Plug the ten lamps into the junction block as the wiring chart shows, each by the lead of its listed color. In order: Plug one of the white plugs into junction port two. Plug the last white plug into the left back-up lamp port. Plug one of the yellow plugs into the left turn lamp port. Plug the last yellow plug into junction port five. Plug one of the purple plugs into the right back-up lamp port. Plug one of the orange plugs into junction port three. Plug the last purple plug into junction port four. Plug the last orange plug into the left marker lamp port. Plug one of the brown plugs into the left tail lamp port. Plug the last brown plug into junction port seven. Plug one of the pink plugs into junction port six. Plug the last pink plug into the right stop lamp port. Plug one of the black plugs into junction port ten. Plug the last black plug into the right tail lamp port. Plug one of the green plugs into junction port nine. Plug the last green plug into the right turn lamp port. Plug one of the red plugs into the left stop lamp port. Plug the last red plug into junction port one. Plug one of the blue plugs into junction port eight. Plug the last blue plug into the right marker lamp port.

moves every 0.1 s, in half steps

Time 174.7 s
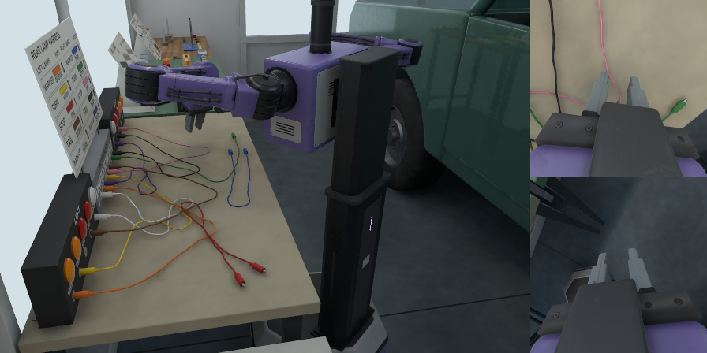C527 R535629714467591527563500577030e632588673 L439641614475593526573501568031e426574522

L601510556510548505500e491512559
L602510553511548507500
L599508552513548506500
L594508548513546506500
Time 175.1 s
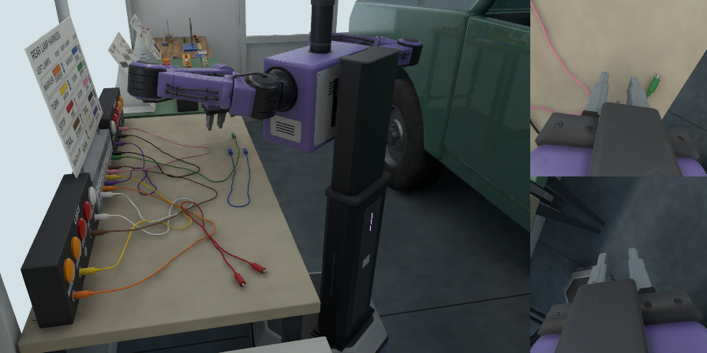C527 R535629714467591527563500577030e632587673 L456642623480590538589501545031e425575532

L585506544514540503500
L567506534511532503500e499516538
L549504524510524501500e501516525
L529502513e499512514
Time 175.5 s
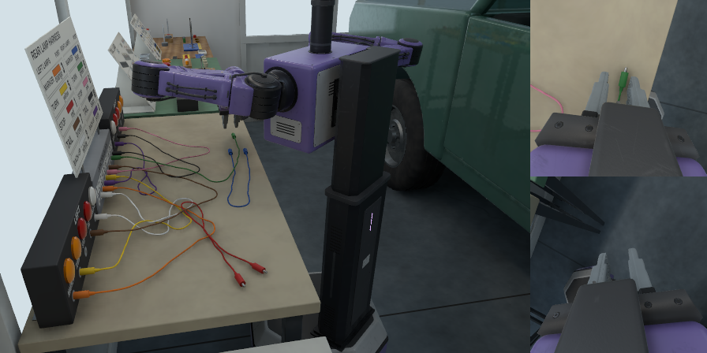C527 R535629714467591527563500577030e632588673 L469643630487587547597501526031e425577540

Le500506507
hold
hold
hold
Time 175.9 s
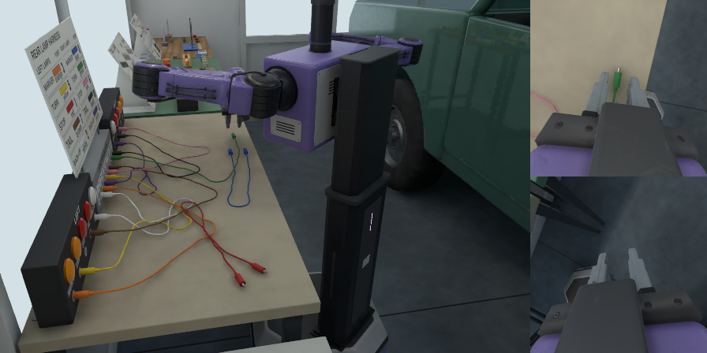C527 R535629714467591527563500577030e632587673 L471644630488587549597500524031e425578541

L500516500
L500534500500502500500
L500548500
L498550501
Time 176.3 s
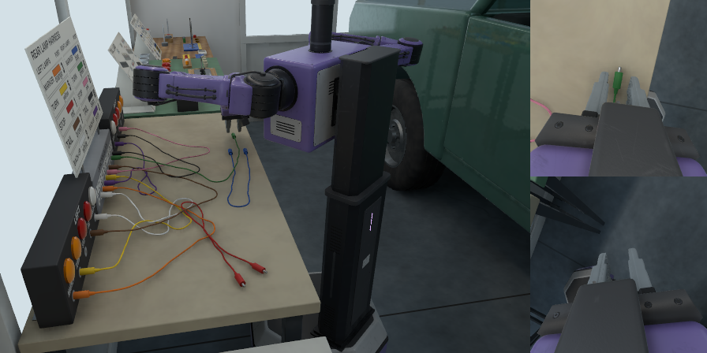C527 R535629714467591527563500577030e632587673 L471649631488587549597500523031e425580541

L498542501
L500530500
hold
hold
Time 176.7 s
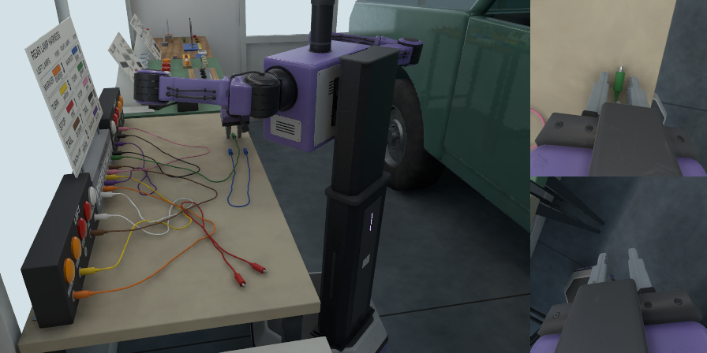C527 R535629714467591527563500577030e632587673 L471654631488587549597500523031e425583542

L500502500
L500500500500500500470e499506498
Re502502499 Le501510497
hold
